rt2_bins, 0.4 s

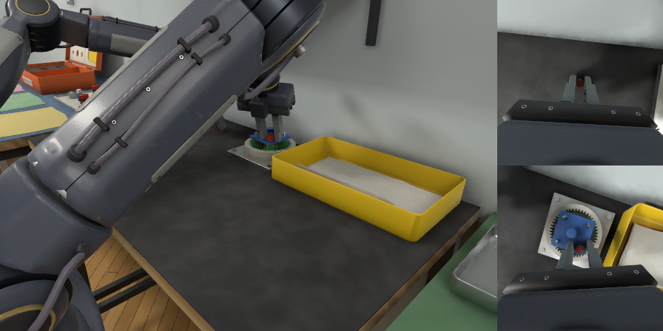R 620 -21 883, 35 13 -93, 35 -94 0, 24. L 678 222 838, 43 -2 -90, -5 -100 0, 14. Base. Camera 60 -515 1144, 64 65 -41, 71 -71 -1

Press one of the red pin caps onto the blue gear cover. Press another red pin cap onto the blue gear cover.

0 128 129 136 128 128 128 188 128 128 128 128 128 128 254 128 128 128
